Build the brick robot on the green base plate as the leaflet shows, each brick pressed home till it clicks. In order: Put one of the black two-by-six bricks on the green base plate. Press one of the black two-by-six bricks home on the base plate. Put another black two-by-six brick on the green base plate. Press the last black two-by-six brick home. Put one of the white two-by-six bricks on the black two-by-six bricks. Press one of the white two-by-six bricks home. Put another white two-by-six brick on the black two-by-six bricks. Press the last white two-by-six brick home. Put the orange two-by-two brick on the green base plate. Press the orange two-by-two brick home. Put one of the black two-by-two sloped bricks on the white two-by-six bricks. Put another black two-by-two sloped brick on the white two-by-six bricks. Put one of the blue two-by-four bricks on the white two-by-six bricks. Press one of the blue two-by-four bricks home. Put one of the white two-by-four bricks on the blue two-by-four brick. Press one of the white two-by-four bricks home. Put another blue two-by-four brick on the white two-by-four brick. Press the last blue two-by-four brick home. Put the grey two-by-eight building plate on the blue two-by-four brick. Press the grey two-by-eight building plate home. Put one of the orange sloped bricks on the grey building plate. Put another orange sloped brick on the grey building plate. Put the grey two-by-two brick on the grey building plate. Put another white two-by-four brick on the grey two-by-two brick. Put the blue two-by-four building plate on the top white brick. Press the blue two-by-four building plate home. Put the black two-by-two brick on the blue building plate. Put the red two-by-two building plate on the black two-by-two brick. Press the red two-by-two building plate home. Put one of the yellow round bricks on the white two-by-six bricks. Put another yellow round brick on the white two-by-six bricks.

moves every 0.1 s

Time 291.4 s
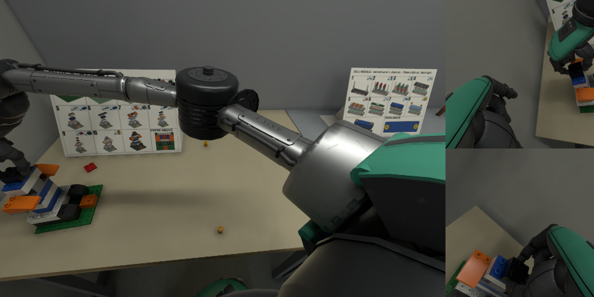C544 R389580306500600500402500478015t515526624i515566625m507545562r490543556l478542551e495535310 L380547264500600499564500423071t515513623i515397625m507457574r490460566l478461560e387530166 E466540

R500501500500500499500t501511497i502489497 Lt500493502i500508501
Rt500499500i500501500 Lt500488501i500512501
Lt500488501i500513496
Rt500499500i500502500 Lt500490499i500511491
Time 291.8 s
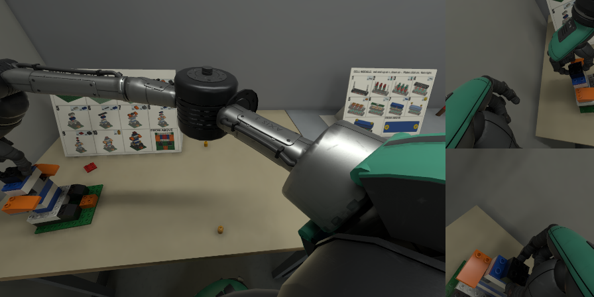C544 R389580306500600500402500478018t515524624i515568625m507545562r490543556l478542551e495535310 L380547264500600499564500423050t515500625i515412624m507457574r490460566l478461560e387530166 E466540

Rt500499500i500502500 Lt500491494i500511484
Rt500497500i500503500 Lt500489487i501509486
Lt500489484i500503493
Ri500501500m500499502r500499501l500499501 Lt500493490i500501499
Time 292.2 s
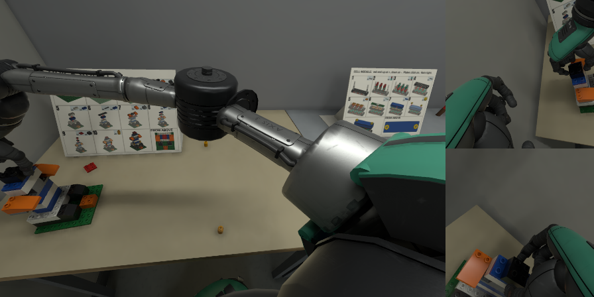C544 R389580306501600500402501478022t515522624i515571625m507545562r490543556l478541551e495535310 L380547264500600499564499423031t516486611i516422609m507457574r490460566l478461560e387530166 E466540

Rm500499505r500499502l500499504 Lt499496500i500505498m500500499r500500499l501500499
Ri500501500m500499506r500498506l500499503 Lt500499497i500502498m499500500r500500501l501500500
Rm500500506r500499504l501498503 Lt500498500i500502500m500500499r500499500l500500499
Rm500500506r500497504l501498503 Lt500502497i500498500m500499500r500500501l500501500
